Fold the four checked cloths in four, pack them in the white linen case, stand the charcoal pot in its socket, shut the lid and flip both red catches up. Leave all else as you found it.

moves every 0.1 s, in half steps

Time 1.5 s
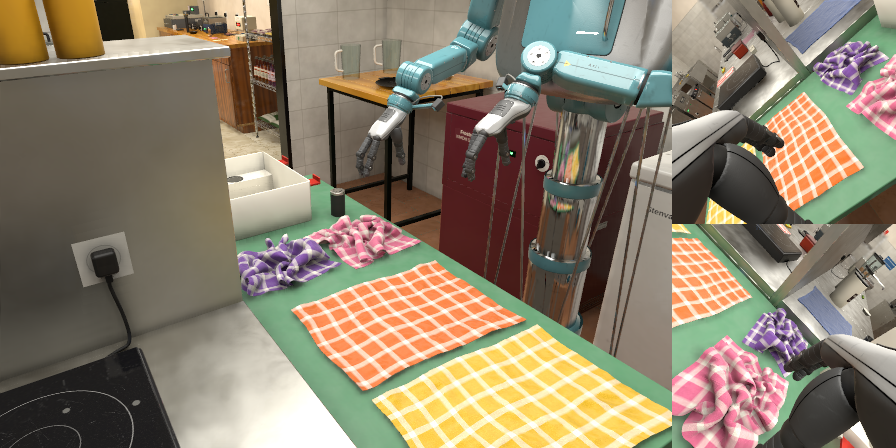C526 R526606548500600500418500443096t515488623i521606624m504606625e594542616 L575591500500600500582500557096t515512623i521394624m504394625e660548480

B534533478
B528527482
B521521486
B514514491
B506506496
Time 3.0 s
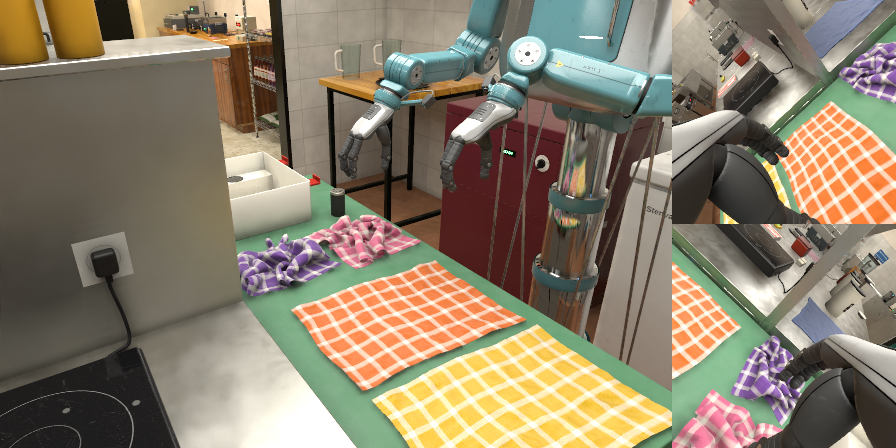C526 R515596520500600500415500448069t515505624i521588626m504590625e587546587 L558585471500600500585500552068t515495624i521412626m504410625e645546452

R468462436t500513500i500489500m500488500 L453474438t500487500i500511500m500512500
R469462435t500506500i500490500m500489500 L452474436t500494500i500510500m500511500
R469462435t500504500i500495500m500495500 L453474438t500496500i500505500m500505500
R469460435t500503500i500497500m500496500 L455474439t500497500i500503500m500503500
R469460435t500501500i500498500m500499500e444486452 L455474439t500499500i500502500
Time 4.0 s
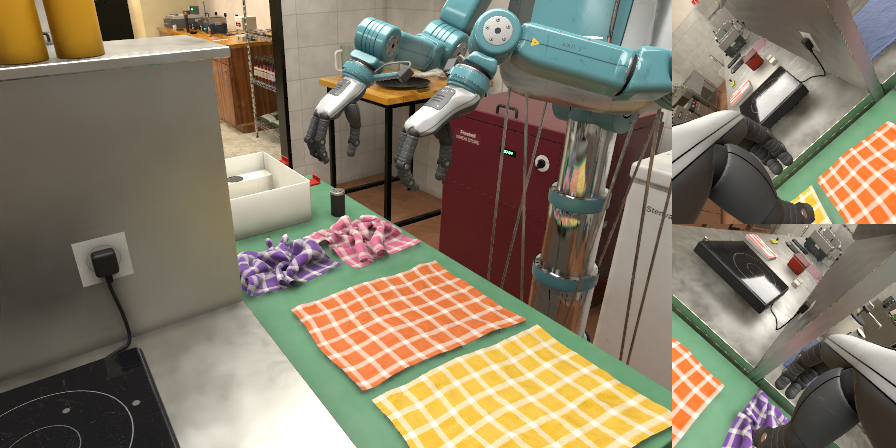C526 R499576486500600500415500448045t515517624i521577625m504576625e560539560 L533571438500600500585500552044t515483624i521423625m504423625e626535437

R469462435e439452459 L453474438
R468462436e444450455 L453474440
R468462436e458452447 L455474439
R469462435 L455474439
R469460435 L453474438
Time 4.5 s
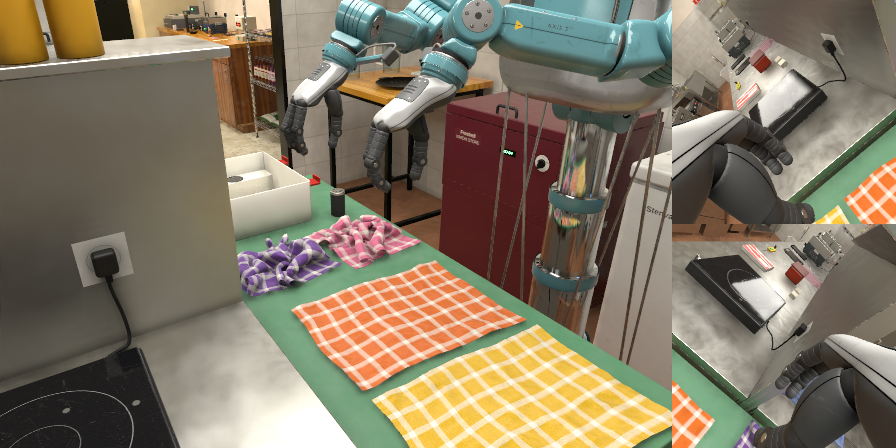C526 R490566468500600500415500448045t515517624i521577625m504577625e548526546 L520564421500600500585500552045t515483624i521423625m504423625e615525432

R471464441 L457476442
R482478464 L473484463
R494492487
R500498500
hold
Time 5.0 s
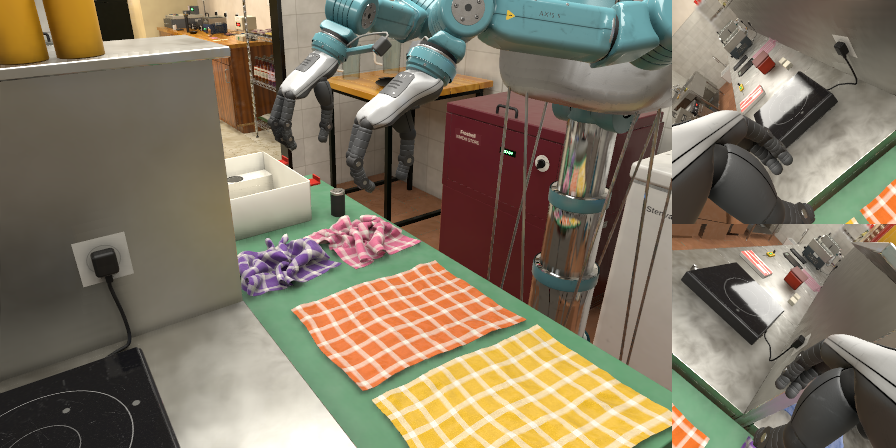C526 R487561462500600500415500448045t515517624i521577625m504577625e546519537 L516561415500600500585500552045t515483624i521423625m504423625e609518431

hold
R500504500 L499504498
R500510500e502510499 L499510498e500508500
R498518501e503520498 L498516501e500520503
R500526500e505530496 L501526502e499532506
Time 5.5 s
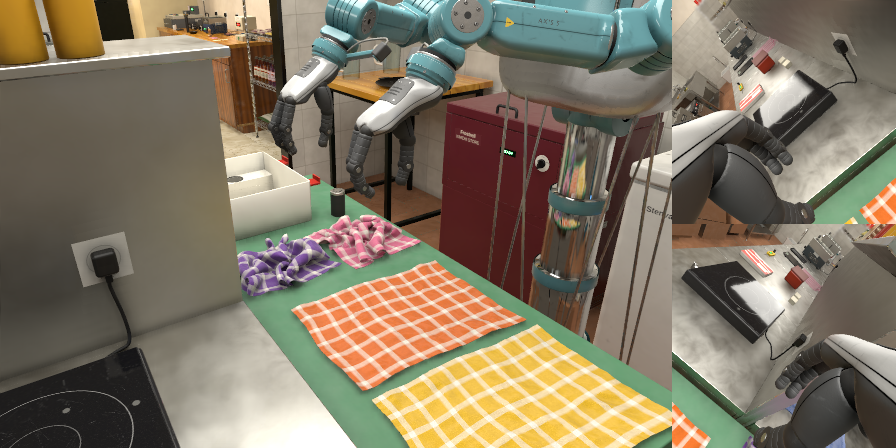C526 R487564462500600500415500448045t515517624i521577625m504577625e546521537 L516564415500600500585500552045t515483624i521423625m504423625e609520431

R500534500e505538496 L500534500e499540506
R500542500e505544496 L500544500e499546506
R500550500e506548495 L500550500e499548508
R500550500e506546495 L500550500e501548507
R500546500e503544498 L500544500e498546504
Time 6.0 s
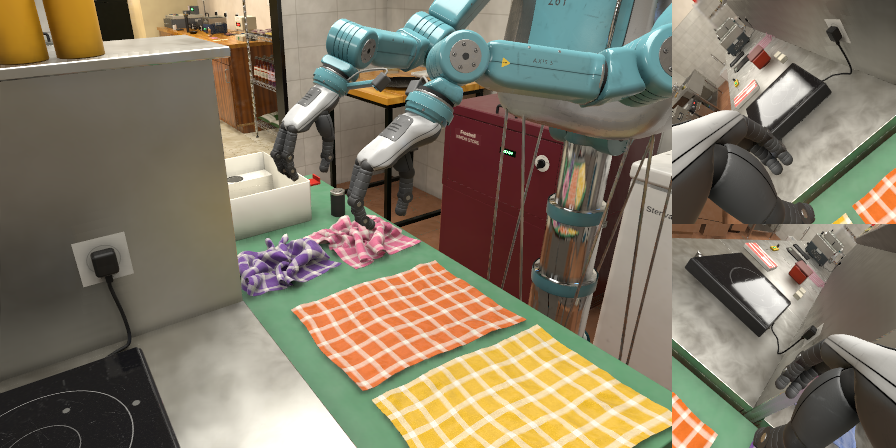C526 R487576462500600500415500448045t515517624i521577625m504577625e548533536 L516576415500600500585500552045t515483624i521423625m504423625e609532433

R500540500e500544497 L498540501e498544501
R500540500e500544497 L498540501e498546501
R500542500e500546497 L500542500e500546503
R500542500e500544497 L502542499e498546501
R500542500e500544497 L502542499e498546501
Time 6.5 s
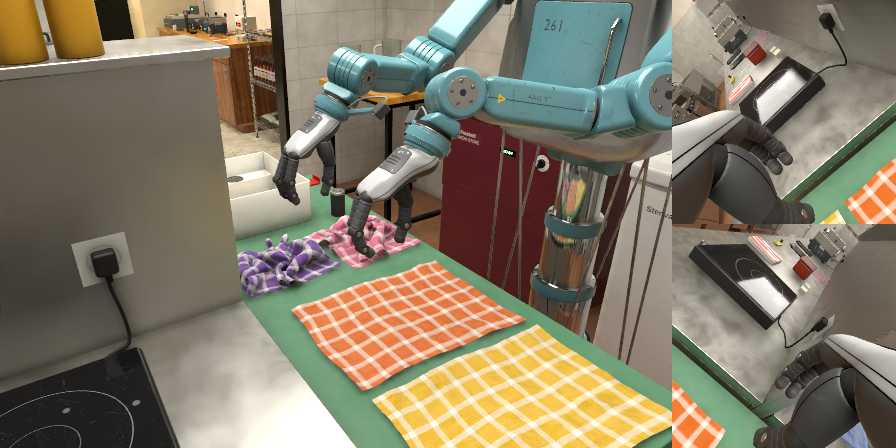C526 R487587462500600500415500448045t515517624i521577625m504577625e548545535 L516587415500600500585500552045t515483624i521423625m504423625e609544434

R500540500e500544497 L500542500e498546501
R500540500e500544497 L500542500e498546501
R502538499e499544498 L500538500e498544501
R502538499e499544498 L500538500e498544501
R500540500e499544498 L498538501e497544500
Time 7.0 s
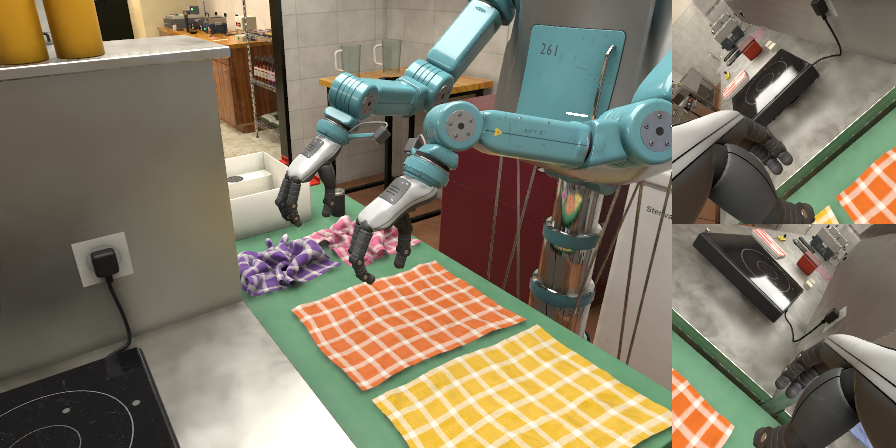C526 R487598462500600500415500448045t515517624i521577625m504577625e548556535 L516598415500600500585500552045t515483624i521423625m504423625e609556434

R500544500e500546497 L500544500e498546501
R500542500e500546497 L500542500e498546501
R500538500e499546498 L500540500e499546498
R498540501e499546498 L500540500e497546500
R498542501e499546498 L500540500e497546500
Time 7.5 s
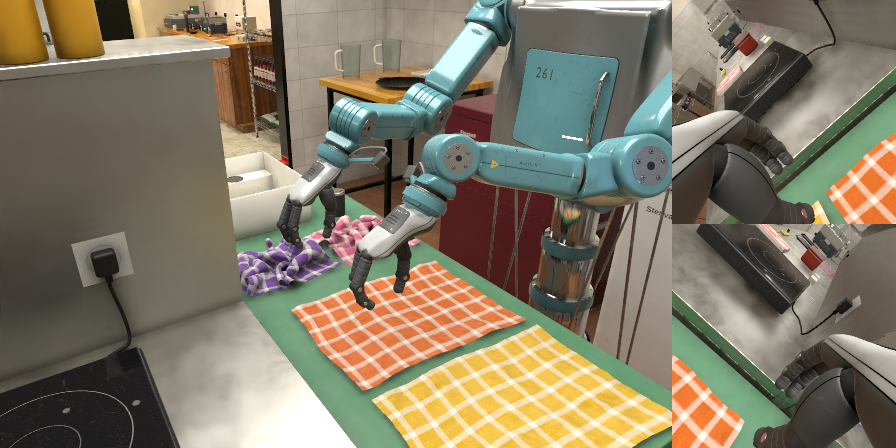C526 R487609462500600500415500448045t515517624i521577625m504577625e548569535 L516609415500600500585500552045t515483624i521423625m504423625e609568434

R500542500e500546497 L500540500e497546500
R500540500e500546497 L500540500e498546501
R500540500e499546498 L500540500e498546501
R500538500e499546498 L500538500e497546500
R500538500e499546498 L500540500e497548500
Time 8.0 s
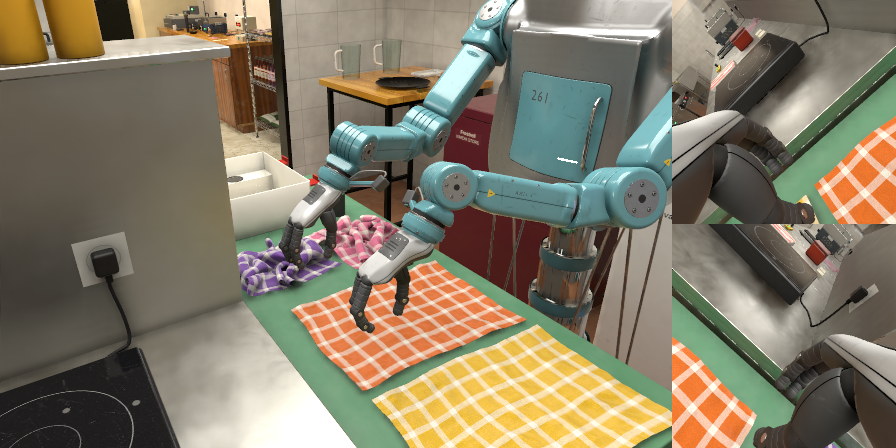C526 R487620462500600500415500448045t515517624i521577625m504577625e548581534 L516619415500600500585500552045t515483624i521423625m504423625e609580434

R500538500e499548498 L500540500e498548501
R500540500e500548497 L500540500e498550501
R500538500e499548496 L500538500e498550501
R500534500e499548496 L500534500e497548500
R500526500e498544497 L500526500e494546499
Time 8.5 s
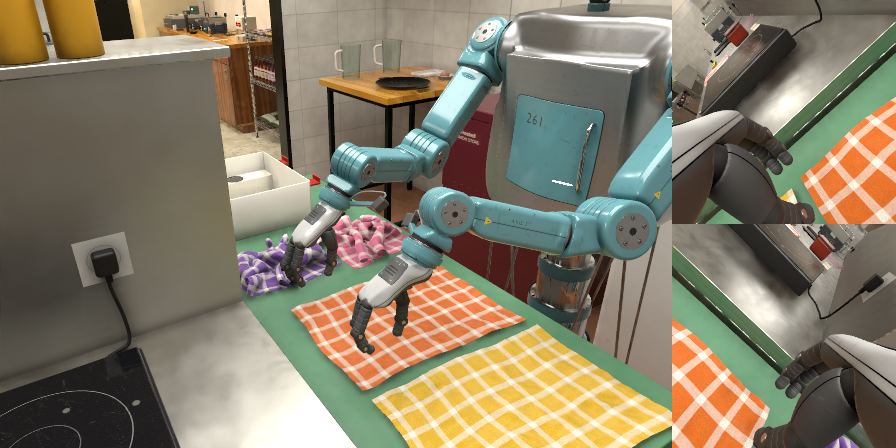C526 R487629462500600500415500448045t515517624i521577625m504577625e548594534 L516629415500600500585500552045t515483624i521423625m504423625e608593434

R500516500e499530496 L500514500e497532502
R500506500e502514496 Le498514504
hold
hold
L500504500
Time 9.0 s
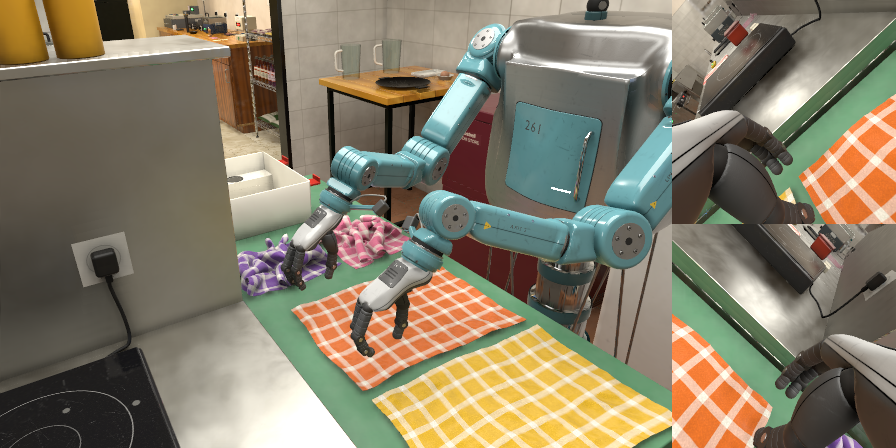C526 R487630462500600500415500448045t515517624i521577625m504577625e548598533 L516630415500600500585500552045t515483624i521423625m504423625e607597435

hold
hold
R497516500e495498507 L497518500e502498493
R494534499e488498514 L496534501e503498488
R493542501e485496517 L493540501e502498493
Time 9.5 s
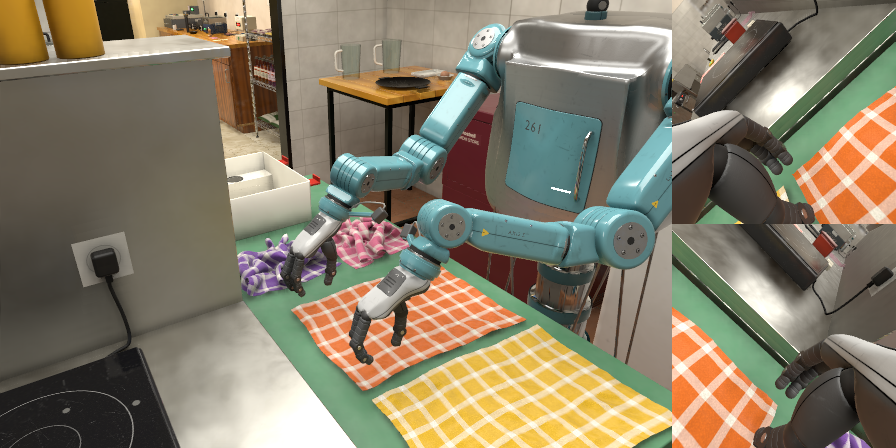C526 R486635462500600500415500448045t515517624i521577625m504577625e547598535 L515635415500600500585500552045t515483624i521423625m504423625e608597434

R494540502e486496514 L493540501
R496538501e493498508 L493540501
R496538501500502500500 L494540502
R497524500 L496524501
hold
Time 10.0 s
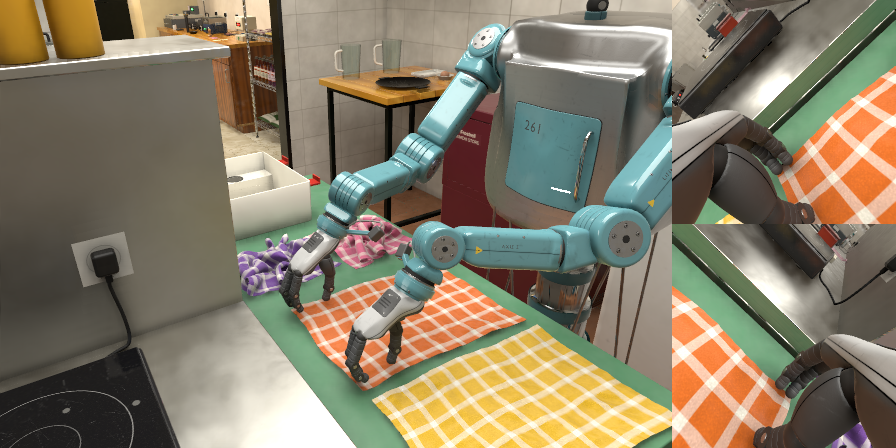C526 R485643462500600500414500449045t515517624i521577625m504577625e546597536 L513643415500600500585500552045t515483624i521423625m504423625e607597435

hold
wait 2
R500502500 L502504499
R500504500 L500506500
R500508500 L500506500
R500508500 L500506500
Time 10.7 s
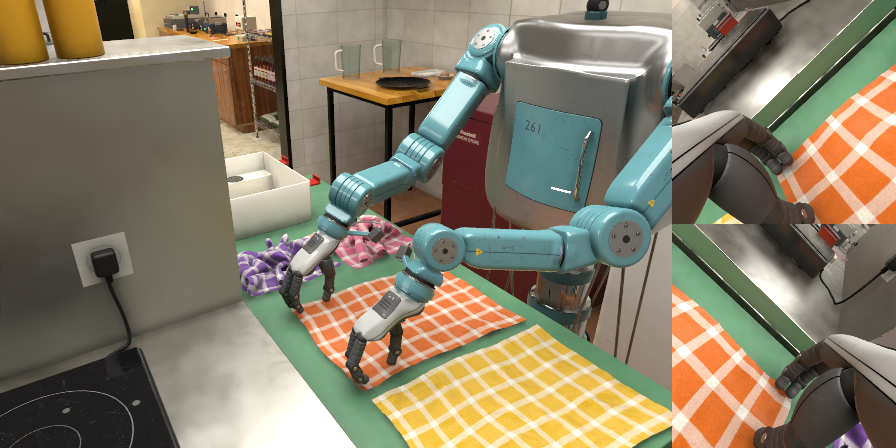C526 R485644462500600500414500449045t515517624i521577625m504577625e546597536 L514644415500600500585500552045t515483624i521423625m504423625e607597435

R500506500 L500506500
R500506500 L500506500
R500506500 L500506500
R500506500 L500506500
R500506500 L500506500
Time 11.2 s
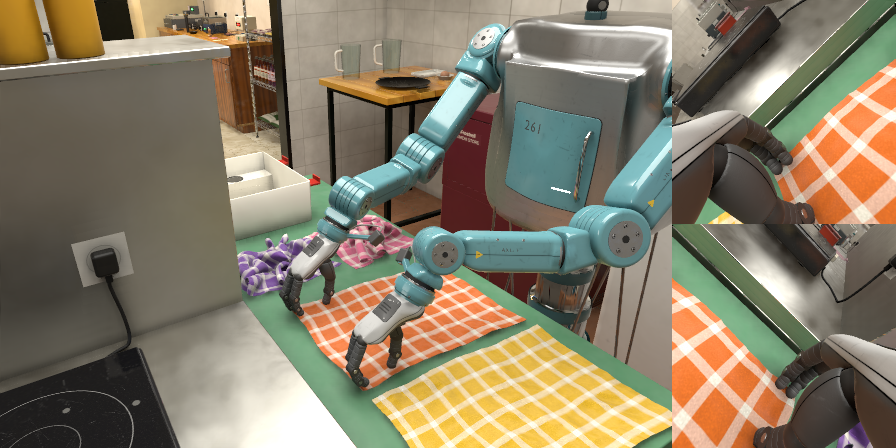C526 R485645462500600500414500449045t515517624i521577625m504577625e546597536 L514646415500600500585500552045t515483624i521423625m504423625e607597435

R500506500 L500506500
R500506500 L500506500
R500506500 L500506500
R500508500 L500508500
hold
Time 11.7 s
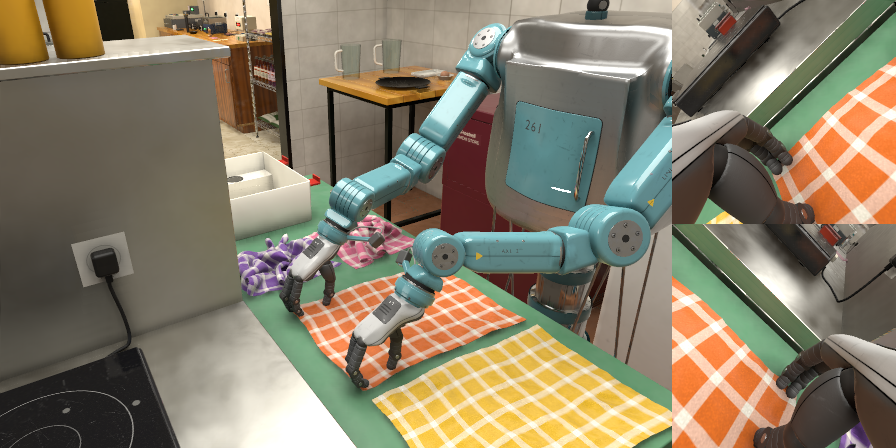C526 R485646462500600500414500449045t515516624i521577625m504577625e546597536 L513646415500600500585500552045t515483624i521423625m504423625e607597435

Lm500499500
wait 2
Rt500506500i500495500m500495500 Lt500495500i500505500m500504500
hold
Ri500495500 Lt500495500i500505500m500505500
Rt500505500i500495500m500496500 L501506502t500495500i500505500m500504500
Ri500495500m500496500 Li500505500m500504500
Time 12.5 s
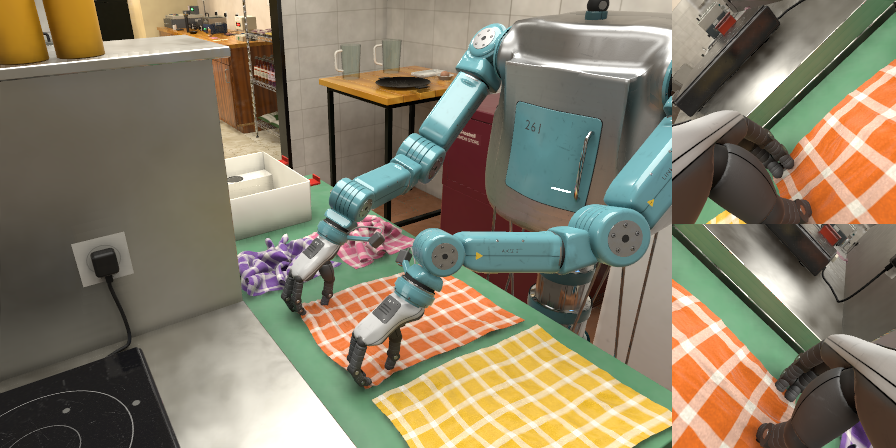C526 R485646462500600500414500449034t515522625i521570625m504571625e546597535 L514646415500600500585500552034t515479625i521430625m504429625e607597435

Rt500505500i500495500m500496500 Lt500495500i500505500m500504500
Rt500505500i500495500m500496500 Lt500495500i500505500m500504500
Rt500505500i500495500m500496500 Lt500495500i500505500m500504500
R498506501t501506500i500495500m500496500 L502508499t500495500i500505500m500504500
Rt501506500i500495500m500496500 Lt500494500i500505500m500504500
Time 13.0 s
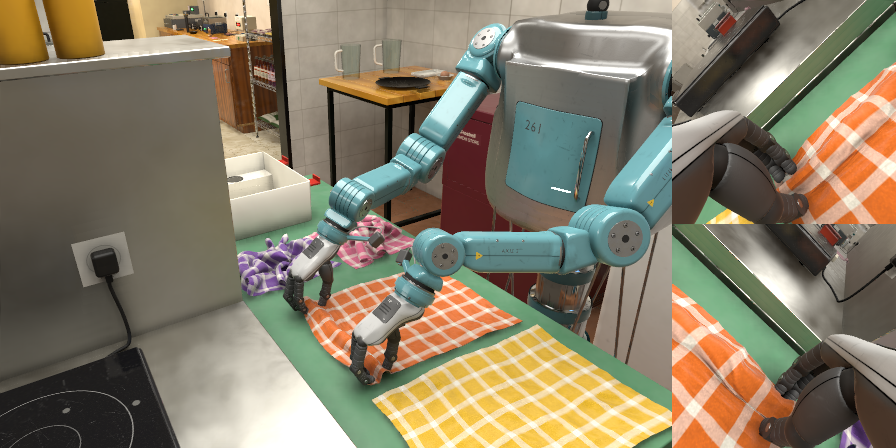C526 R485646462500600500414500449021t515528625i521562625m504564625e546597535 L514646415500600500585500552021t515473625i521437625m504436625e607597435

Rt500506500i500495500m500496500 Lt500494500i500505500m500504500
R501508502t500506500i500495500m500496501 Lt501494500i500505500m500504500
Rt500506500i500495500m500496501 Lt501494500i500505500m500504500
Rt500506500i500494500m500495500 Lt500494500i500506500m500504500
Rt500506500i500494500m500494500 Lt500494500i500506500m500504501
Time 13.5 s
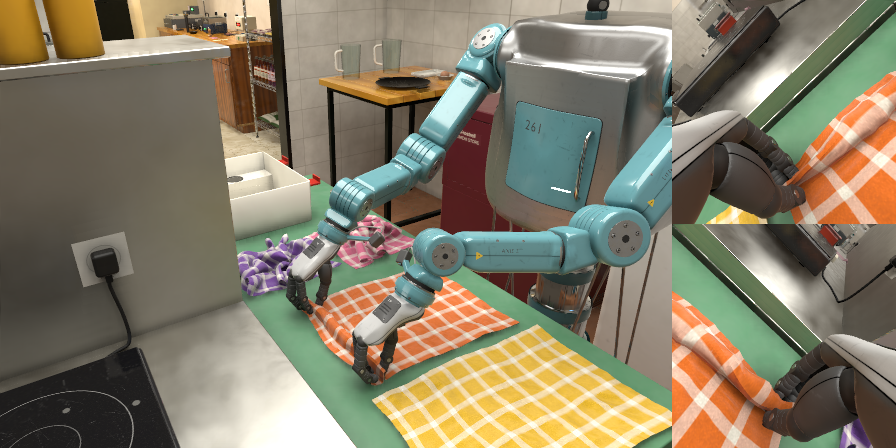C526 R485646462500600500414500449005t515536625i521555626m504557625e546597535 L514646415500600500585500552006t515465625i521445626m504442625e607597435

Rt500506500i500494500m500494500 L500508500t500494499i500506499m500504500
Rt500507500i500494499m500495500 Lt500494500i500506499m500505500
Ri500494498m500494499 Lt500494500i500506499m500505500
Rt501504498m500494499 Lt500498499m500505500
R500508503t501507498i500496499m500497499 L502508499i500503499m500506499
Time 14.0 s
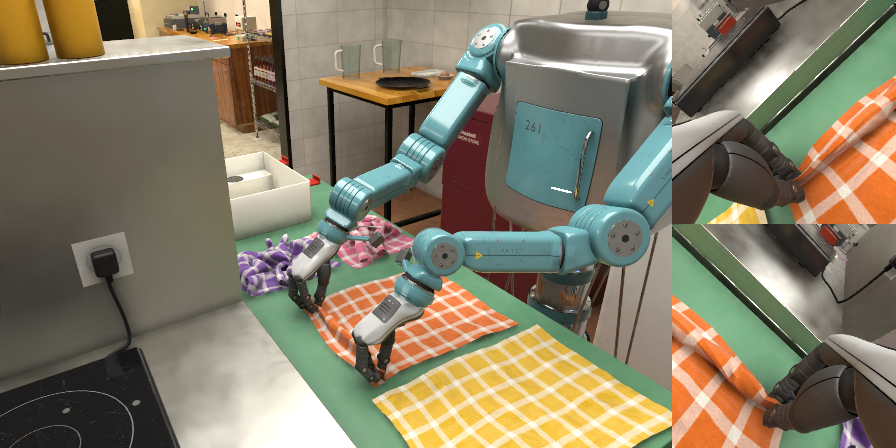C526 R485646462500600500414500449001t515536626i522552626m504552626e546597535 L513646415500600500585500552000t515464626i521449626m504448626e607597435

Rt502519494i499489496m500495497 Lt500496498i500503499m500505499
Rt503532487i497481492m501492495 Lt502481494i499510496m500504497
R500508503t505540480i496476488m501488493 Lt503469488i498518492m500507495
Rt505540480i496476488m501487493 Lt505460481i497523488m501510493
hold
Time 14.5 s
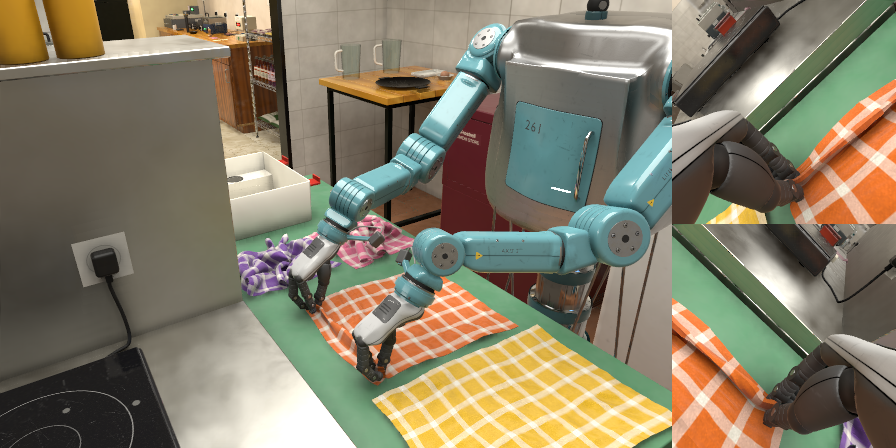C526 R485646462500600500414500449000t515537626i522550626m505552626e546597535 L514646415500600500585500552000t515461625i521449626m505451624e607597435

L502508499
Lm500509495
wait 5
L500510500
hold
L502508499
R500510503
hold
R500508503
hold
hold
hold
hold
R502496503 L504496499
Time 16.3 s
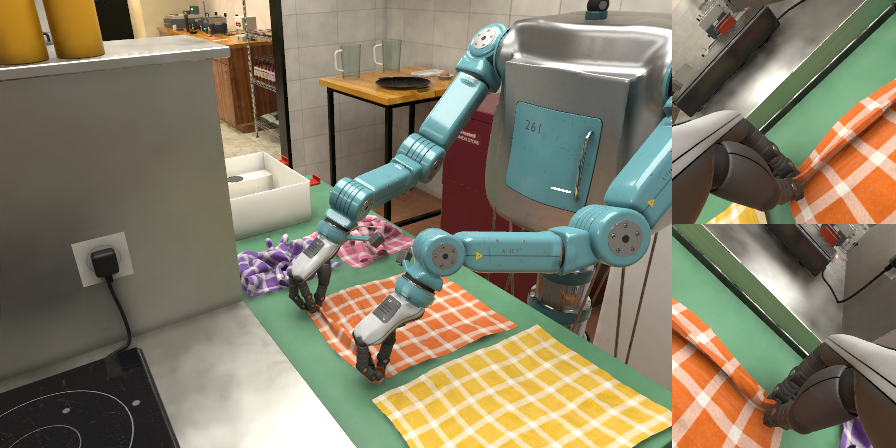C526 R486646462500600500414500449000t514537626i521550626m506552626e546597535 L514646415500600500585500552000t515461625i521448626m505450624e607597435

R507482505 L508482501
R509472505 L511470501500502500500
R513468507498498501500 L514468502e515504483
R515470509498498504500e496506524 L515470503497500502500e520504474
R515472509498500507500e489504531 L515470506497500505500e525504470
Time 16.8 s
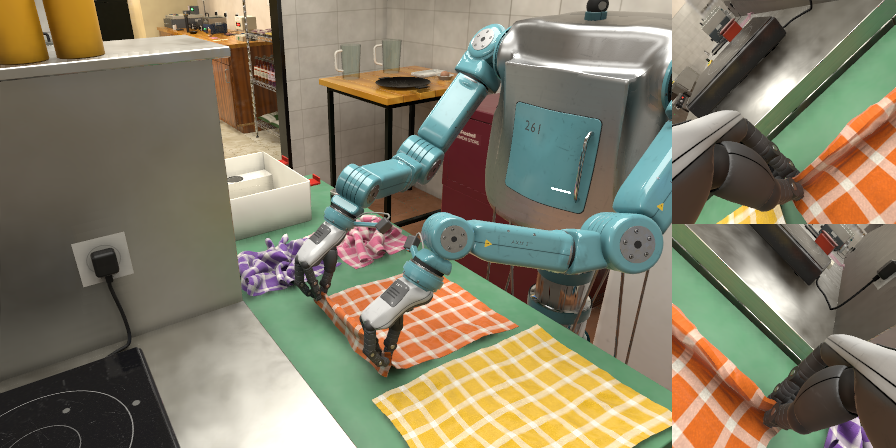C526 R489639463498600499415498448000t514537626i521550626m506552626e546599539 L517639416498600499586502551000t515461625i521448626m505450624e611599432

R516472510498500507500e488502533 L519472508497500505500e528504471
R519474511497500505500e495506529 L522474508495500507500e528502471
R520474512495500507500 L521474511496500508500e528500471
R521474514495500507500 L521474511496500508500e525504477
R521476514496500508500 L523476510495500507500e524510489
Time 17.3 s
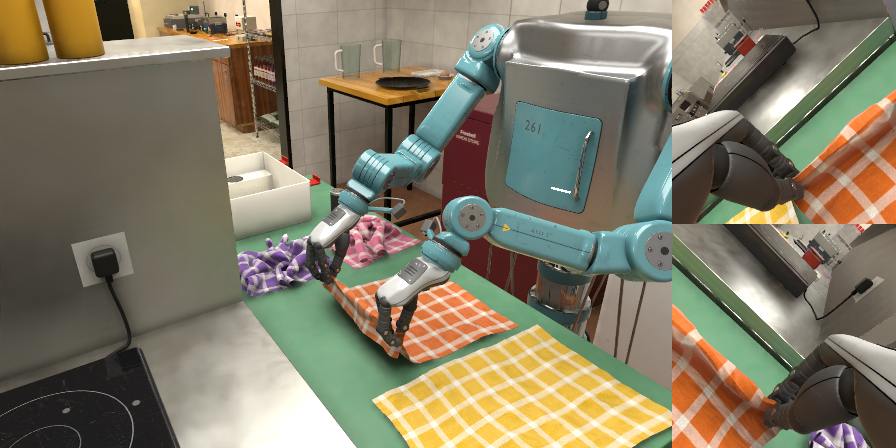C526 R494631466492600495415490448000t514537626i521550626m506552626e546601547 L522631419491599495585510551000t515461625i521448626m505450624e618600425

R521478514498500507500 L524478511497500505500e524516504
R523478513497500505500 L524478511498500507500
R523480513495500507500 L524480511495500507500
R524482514496500508500 L524480511495500507500
R525482516498500507500 L526480513497500505500
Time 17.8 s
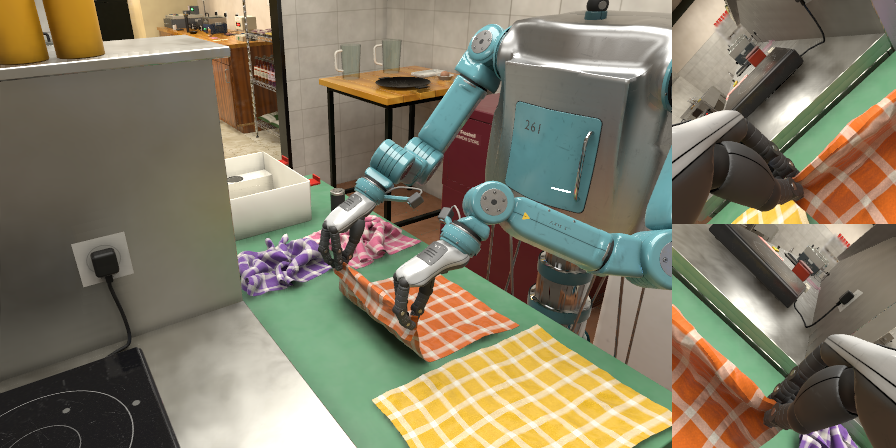C526 R500626469485598491416483449000t514537626i521550626m506552626e549605552 L528626422485599491585517550000t515461625i521448626m505451624e624603425

R525480516497500505500 L527480515497500505500
R525480516497500505500 L528482513497500505500
R528482516497500505500 L530484515497498505500
R528486516498500507500 L530486515495500507500
R526488517498500507500 L528488516495500507500
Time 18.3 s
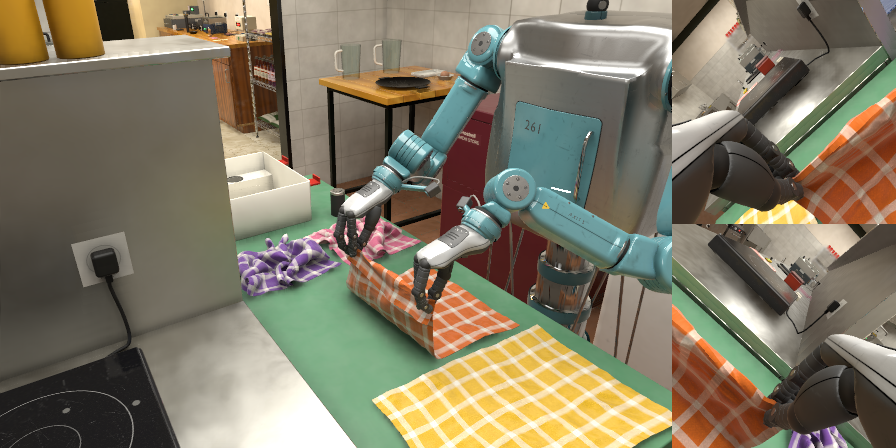C526 R507621473480597488417476449000t514537626i521550626m506552626e552607557 L535621426480597488583524550000t515461625i521448626m505451624e631606425

R528492516497500505500 L528492516497500505500
R528496516495500507500 L530496515497500505500
R528500516496500508500 L528500513497500505500
R528504516498500507500 L528504513497500505500
R528508516497500505500e515508526 L528508516497500505500
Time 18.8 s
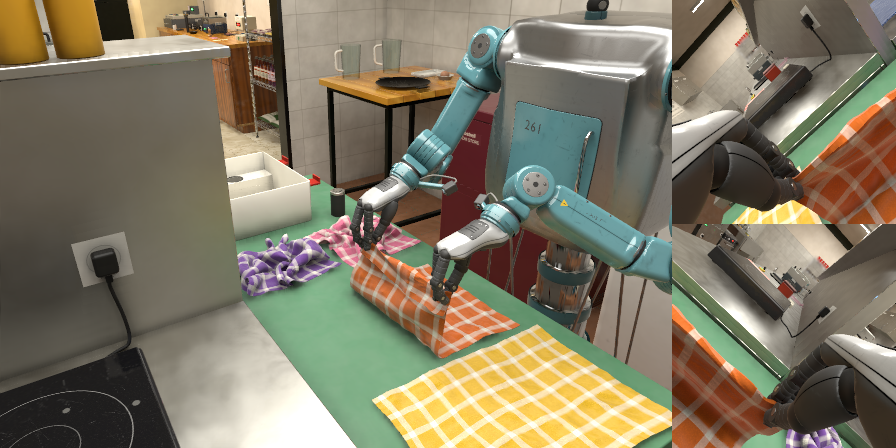C526 R514620477474595484419470450000t514537626i521550626m506552626e557610563 L543620430475596485582530549000t515461625i521448626m505451624e638609427

R528512516497500505500 L528512516495500507500
R526516517497500505500 L528516516495500507500
R528518516497500505500 L530518515498500507500
R528518516497500505500 L528518513497500505500
R528518516498500507500 L528520513497500505500e538504503
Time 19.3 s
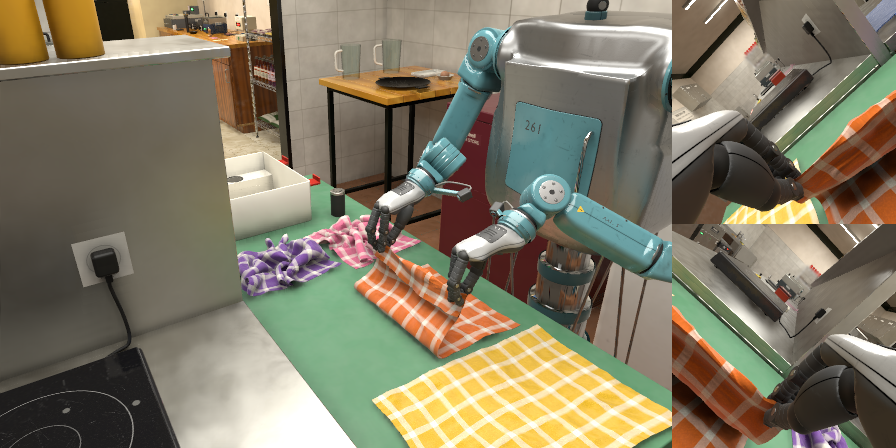C526 R522624482469593481420464452000t514537626i521550626m506552626e563613571 L550624434469593481580536548000t515461625i521448626m505451624e648612429

R526520517498500507500 L527520515497500505500e538502503
R525522516497500505500 L527520515497500505500e538504506
R524522514497500505500 L527520515497500505500e536504507
R524522514497500505500 L526522513497500505500
R524520514497500505500 L524520511497500505500
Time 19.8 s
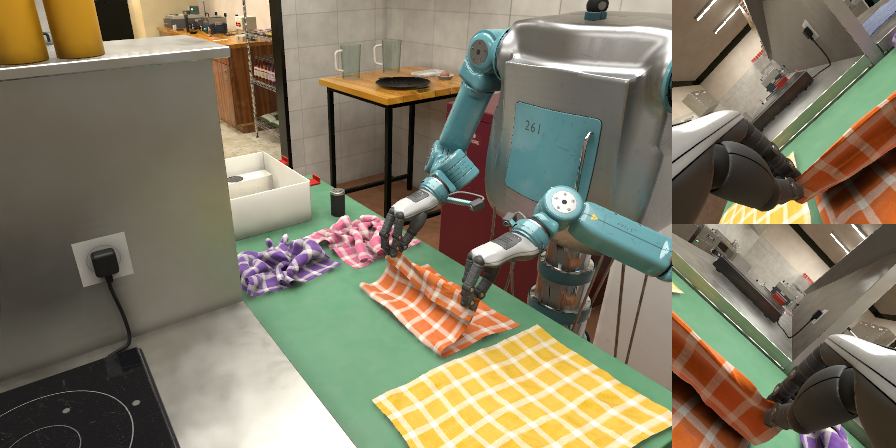C526 R528630485464591478422458453000t514537626i521550626m506552626e570614578 L557630438464591479578541547000t515461625i521448626m505451624e658612431

R524520514497500505500 L524522511497500505500
R521522514499500506500 L521522511497500505500
R520526512498500504500 L521524511498500504500
R520528512498500504500e517498522 L523526510498500504500
R521526514497500505500e516496520 L523528510497500505500
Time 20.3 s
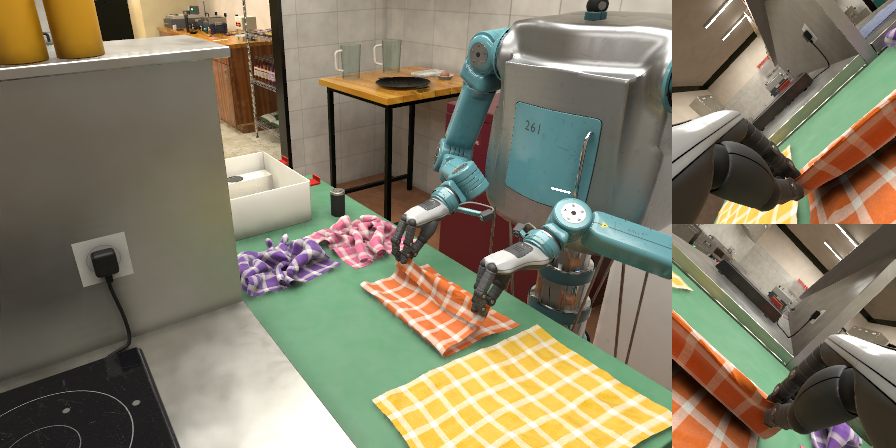C526 R534636489460589476424454454000t514537626i521550626m506552626e576614584 L562636441460589477576546545000t515461625i521448626m505451624e666613433

R520526512497500505500 L521528511497500505500
R520528512498500504500 L520528510
R519528511498500504500 L519528508497500502500
R511520507 L511520504497500502500
L504508502
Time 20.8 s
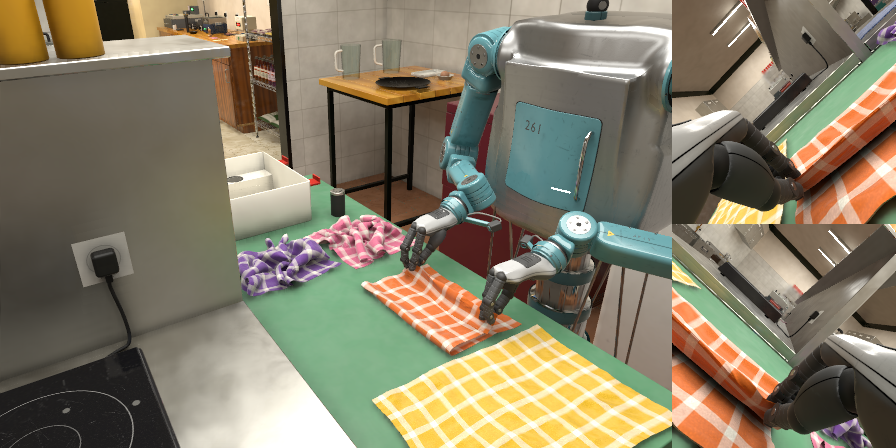C526 R538641491458587474426450455000t514537626i521550626m506552626e581613588 L566641444457587475575550544000t515461625i521448626m505451624e673612436

hold
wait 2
Rt505536483i498479490m499490494 Lt504468484i498522489m500506496
Rt503517492i499495497m498500497 L500502497500498500500t502486493i499507496m499496499
R500502500501502502500t501495498i500512500m499512500 L502502499t500507498i500489499m499484501
Rt501486499i500517500m500512499 Lt500515499i500483499
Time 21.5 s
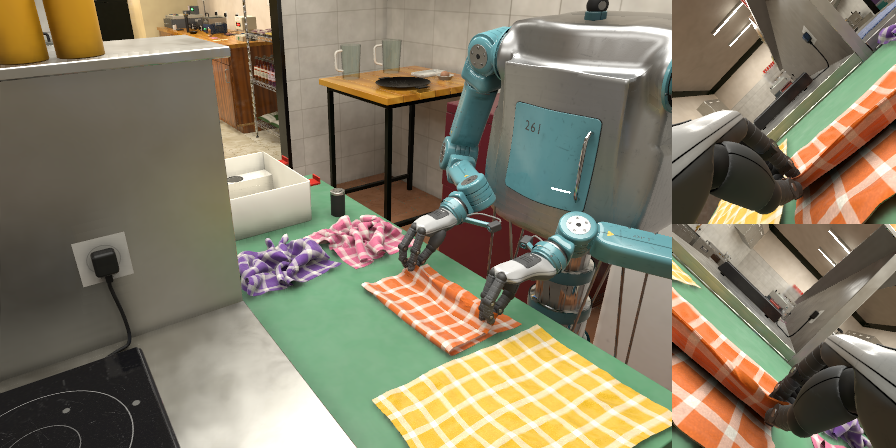C526 R538642491457587474426450455002t515538624i521553626m504556625e581614588 L567641444457587474574550545000t515460623i521446625m504445623e673612437

Rt501483500i500520500m500516500 L500502500t500519501i500482500m500483502
R500500500t500489500i500511499m500508500 Lt500512501i500490500m500492501
R503502500t500497500i500503500 L500502503t500504500i500497500
Li500501500
Ri500499500 L501502502t500499500
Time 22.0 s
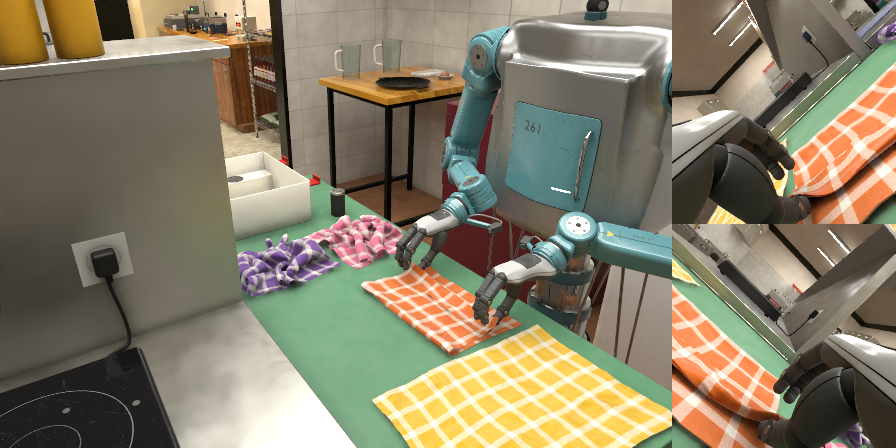C526 R539642491457587475426450455031t515524624i521570626m504570625e581614588 L567642444457587474574550545031t515476624i521430625m504431625e673612437

L501502502
R500500500
L501500502
R503500500
hold
R500500500
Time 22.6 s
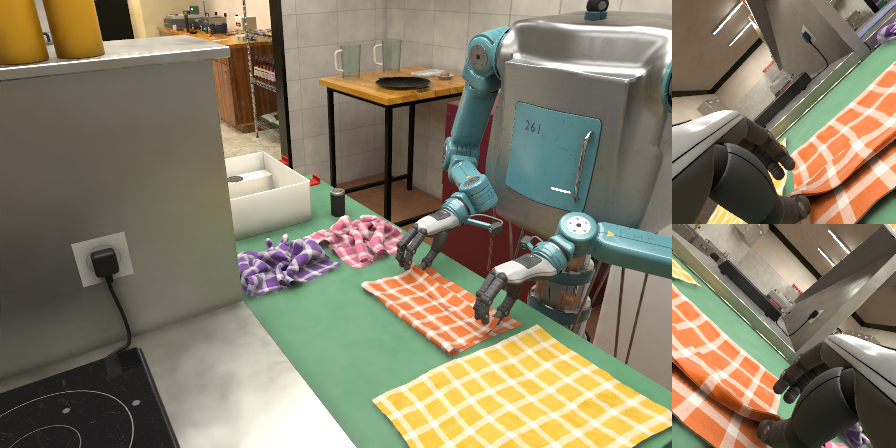C526 R539642491457587475426450455031t515524624i521570625m504570625e582614588 L567642444457587474574550545030t515476624i521431625m504431625e673612437

hold
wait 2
R503500500504500492500 L500500500505498493500
R507500502509500485500 L498500501509498485500
R507500502511500481500 L497500502511500481500e477502490
R507502502511500481500 L498500504511500481500
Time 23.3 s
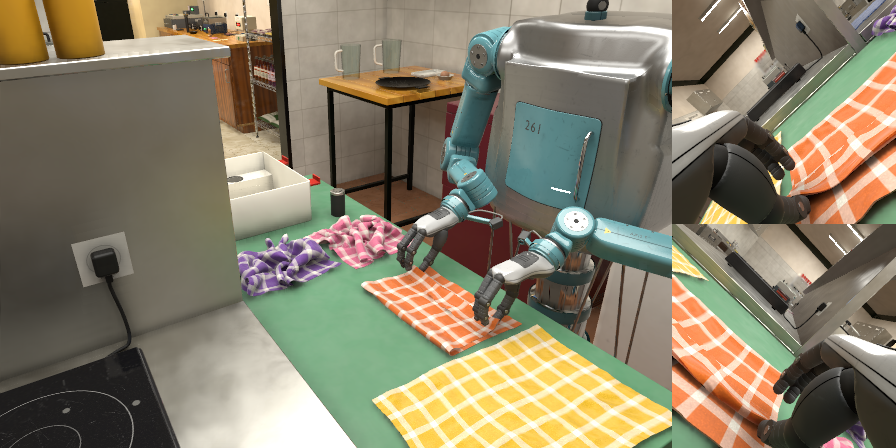C526 R540642492465591479422459453031t515524624i521570625m504570625e581614587 L567642445465591479578541548030t515476624i521431625m504431625e670613436

R506502501511500481500 L500502503511500481500
R504500502511500481500 L500502503512500483500
R503500500511500481500 L497500500512500483500
R502502499511500481500e480502480 L497500500512500480500
R499502498511500481500 L497500500512500480500
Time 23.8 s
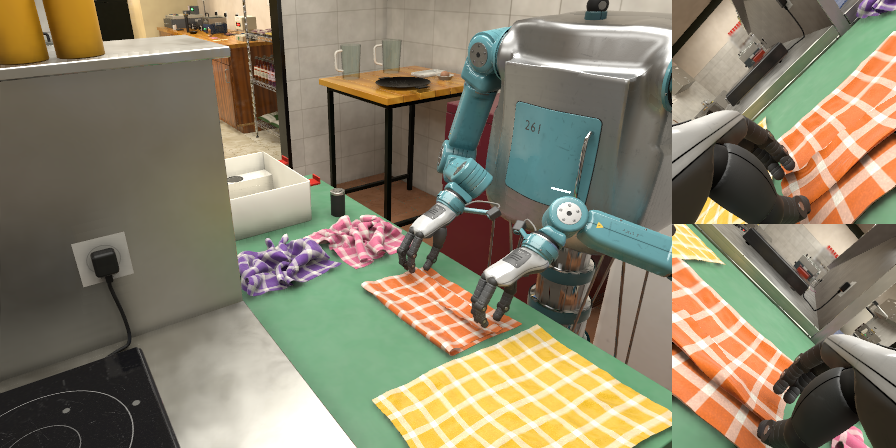C526 R542643492481597488416478450031t515524624i521570625m504570625e577615583 L567643446481598489583522551030t515476624i521431625m504431625e664613435

R497502500511500481500 L497502500511500481500
R497502500511500481500 L499504498511500481500
R499502498511500481500 L499504498511500481500
R497504500512500480500 L496504498511500481500
R497504500512500480500 L496502498511500481500
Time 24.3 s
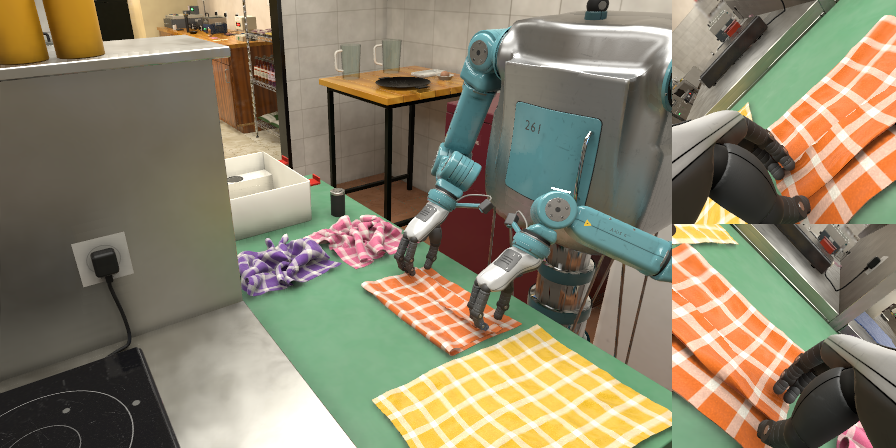C526 R542644492498600499414498448031t515524624i521570625m504570625e573615576 L567644446498600499585502552030t515476624i521431625m504431625e656614434

R496502498511500481500 L499502498512500483500
R499502498510500484500 L499502498512500483500e473496491
R501502502507500489500 L503502500507500489500
R505502503 L505502503502500496500
R512502509 L512502509
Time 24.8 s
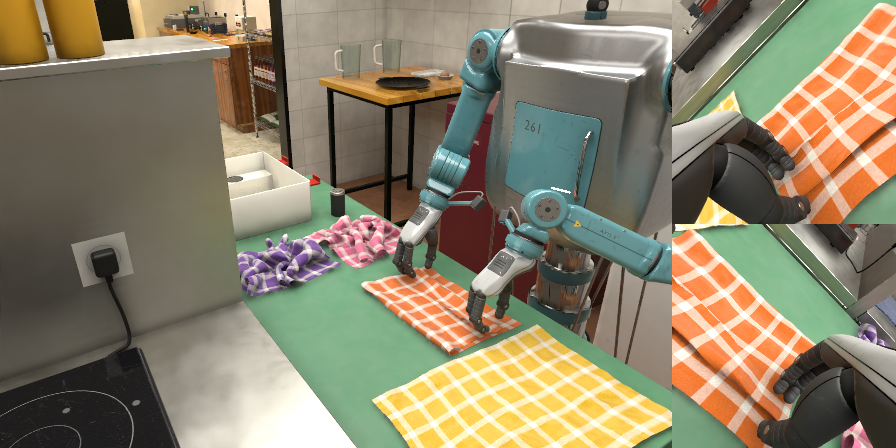C526 R542644493510599506415511449031t515524624i521570625m504570625e571615572 L568644446509599506585489552030t515476624i521431625m504431625e652614433

R517500509 L516500510
R519500511 L519500511
R520500512 L521500511
R521500514 L521502511
R520500512 L520502512
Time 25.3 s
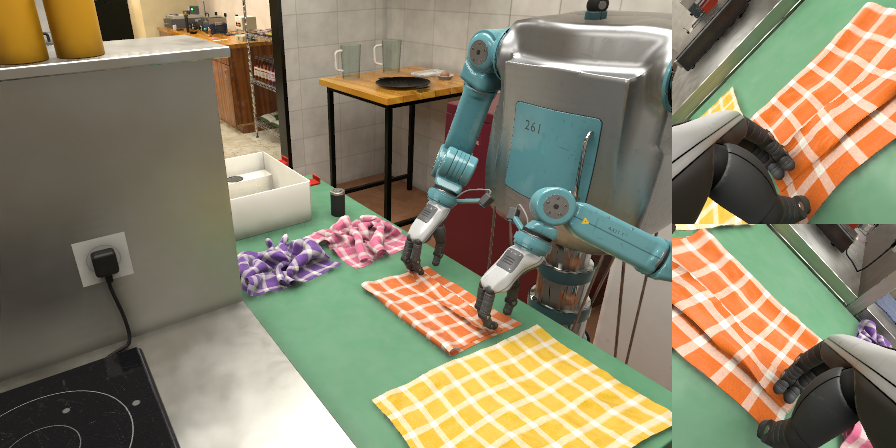C526 R547644496510599506415511449031t515524624i521570625m504570625e574616575 L573645449509599506585489552030t515476624i521431625m504431625e656614435

R519502511 L517500512
R519502511 L517500512
R519500511 L519500511
R519500511 L519500511
R517500509 L517500509
